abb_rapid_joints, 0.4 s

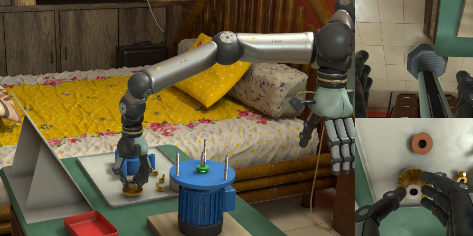R joints 94 26 -128 43 -66 28 -70, 678 -389 53, 0 -2 -100, -100 -4 0, 21, tips 0 -21 145, 23 18 146, 0 19 147, -23 17 146. L joints 147 38 -125 118 -74 39 -108, 448 213 339, 0 0 -100, 0 -100 0, 126, tips 0 76 145, 23 -74 147, 0 -74 147, -23 -74 147. Torso joints 688. Base. Camera 1162 1165 781, -36 -88 -31, -93 37 2
T_ROB_R: MoveAbsJ [93.8,26.4,-128.5,43.1,-65.6,27.6,-70.3], vmax, fine, tool0;
T_ROB_R: g_MoveTo 21.4;
T_ROB_R: Set_thumb [0.0,-20.6,144.6];
T_ROB_R: Set_index [23.0,18.0,146.3];
T_ROB_R: Set_middle [0.0,18.5,146.7];
T_ROB_R: Set_ring [-23.0,16.6,146.4];
T_ROB_L: MoveAbsJ [146.6,38.3,-124.9,118.2,-74.1,38.9,-108.2], vmax, fine, tool0;
T_ROB_L: g_MoveTo 126.1;
T_ROB_L: Set_thumb [0.0,75.7,144.9];
T_ROB_L: Set_index [23.0,-74.0,146.6];
T_ROB_L: Set_middle [0.0,-74.0,146.6];
T_ROB_L: Set_ring [-23.0,-74.0,146.6];
Set_torso [687.7];
Set_base [0.0,0.0,0.0];

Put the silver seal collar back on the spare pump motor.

T_ROB_R: MoveAbsJ [96.0,27.2,-128.2,44.8,-67.3,27.4,-70.4], vmax, fine, tool0;
T_ROB_R: g_MoveTo 4.4;
T_ROB_R: Set_thumb [0.0,-8.6,140.6];
T_ROB_R: Set_index [23.0,12.0,144.3];
T_ROB_R: Set_middle [0.0,8.6,143.1];
T_ROB_R: Set_ring [-23.0,10.0,144.0];
Set_base [0.1,0.1,0.0];
